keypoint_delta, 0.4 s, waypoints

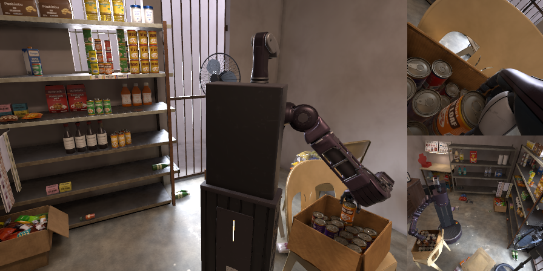R 670 650 952, 0 100 0, -42 0 91, 46, tips 13 0 104, 12 80 105, 5 37 58, -8 35 49, -18 34 45. Base. Camera 1348, 0 30 95, 100 1 0

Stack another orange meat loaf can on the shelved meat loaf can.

R500491501502500495499500503t499496500i500502500m500500504r500499505l501499504 B500500500
